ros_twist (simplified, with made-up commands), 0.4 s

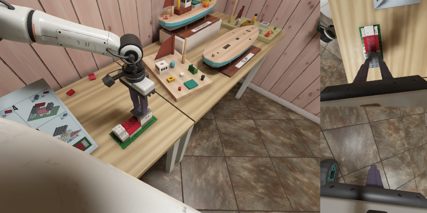R 73 -423 332, 19 -27 -94, -5 -96 26, 0. L 435 257 827, 0 0 -100, 31 95 0, 36. Base. Head 25 52. Camera 138 31 1305, 56 26 -79, 42 -91 0

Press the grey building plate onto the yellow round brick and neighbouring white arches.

right_twist: {linear: {x: 0.000, y: 0.000, z: 0.000}, angular: {x: 0.00, y: 0.00, z: 0.00}}
right_gripper: {position: 0.000}
left_twist: {linear: {x: -0.001, y: 0.001, z: 0.028}, angular: {x: 0.01, y: 0.00, z: 0.00}}
left_gripper: {position: 0.048}
cmd_vel: {linear: {x: 0.000, y: 0.000}, angular: {z: 0.000}}
head: {pan: 0.00, tilt: 0.00}
